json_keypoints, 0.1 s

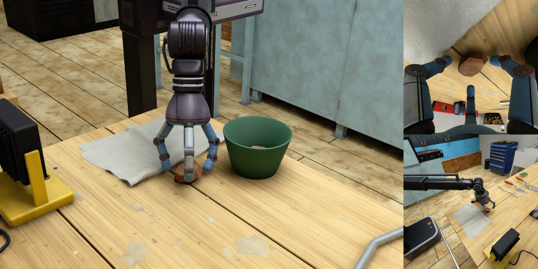R 764 -718 881, 23 -21 -95, 91 39 14, 78, tips 0 -47 147, 40 24 147, -41 23 147. Camera 1331 -1199 1369, -64 59 -49, 67 74 1
{"arm": {"points": [736.1, -692.4, 994.4, 719.8, -737.0, 873.9, 808.7, -699.0, 887.3], "thumb": [0.0, -46.8, 146.7], "index": [40.4, 23.8, 146.7], "middle": [-40.5, 23.4, 146.7]}}

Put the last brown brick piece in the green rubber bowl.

{"arm": {"points": [740.7, -696.9, 991.9, 720.7, -742.0, 872.0, 803.6, -690.5, 878.7], "thumb": [0.0, -47.6, 146.7], "index": [40.4, 23.9, 146.8], "middle": [-40.7, 23.6, 146.7]}}
